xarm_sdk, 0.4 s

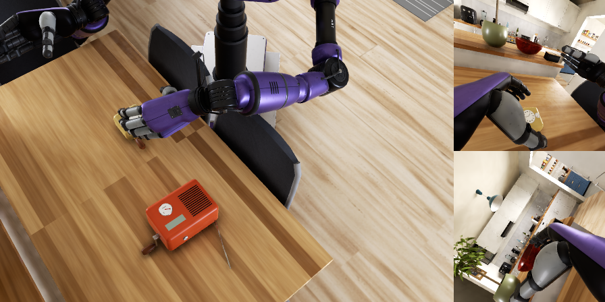R 742 -600 383, 99 2 13, 2 -100 1, 168, tips 26 -18 216, 37 182 218, 7 183 219, -22 184 213, -49 181 180. L 741 -229 172, -55 -56 -61, -72 70 1, 143, tips 27 2 218, 37 -166 219, 7 -166 219, -22 -167 213, -48 -168 186. Camera 1614 157 1330, -52 -6 -85, -12 99 0
right.set_servo_cartesian([741.5, -599.6, 383.0, 2.5, -82.3, 178.7])
right.set_gripper_position(850)
right.move_thumb(26.2, -18.5, 216.2)
right.move_index(36.9, 182.3, 218.3)
right.move_middle(6.9, 183.1, 219.3)
right.move_ring(-21.9, 183.8, 212.8)
right.move_little(-49.1, 180.7, 180.0)
left.set_servo_cartesian([740.9, -229.1, 171.5, 179.5, -52.2, -133.9])
left.set_gripper_position(721)
left.move_thumb(26.6, 2.4, 217.6)
left.move_index(36.7, -166.2, 219.5)
left.move_middle(7.1, -166.5, 219.2)
left.move_ring(-21.8, -167.1, 212.7)
left.move_little(-48.0, -168.0, 186.0)

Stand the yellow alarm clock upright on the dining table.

right.set_servo_cartesian([741.3, -599.2, 383.2, 2.8, -82.1, 178.5])
left.set_servo_cartesian([749.8, -264.8, 130.6, 178.5, -44.5, -133.9])
left.set_gripper_position(720)
left.move_ring(-21.8, -166.6, 212.7)
